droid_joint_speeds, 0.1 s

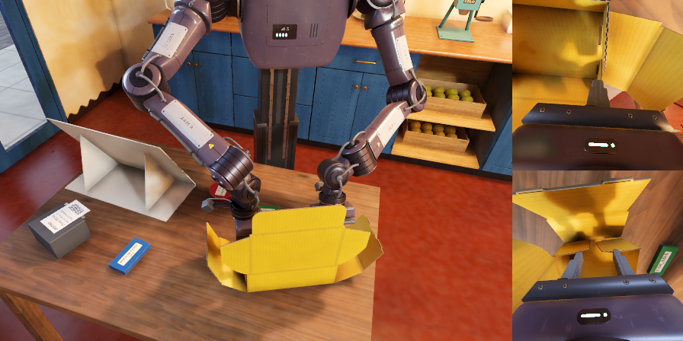R joints 55 36 -83 79 -70 -24 38, 462 -178 95, -1 0 -100, -100 0 1, 56. L joints 25 23 -58 85 -31 -63 87, 490 53 80, 39 -1 -92, 1 100 0, 0. Torso joints 893. Base. Camera 1071 -226 844, -77 10 -63, 12 99 1

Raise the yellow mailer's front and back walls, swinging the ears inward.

[-0.02, -0.11, -0.03, -0.22, 0.09, 0.02, -0.12, 0.49, 0.00, 0.00, 0.00, 0.01, 0.00, -0.01, 0.00, 0.99, -0.001, 0.000, 0.000, 0.00]
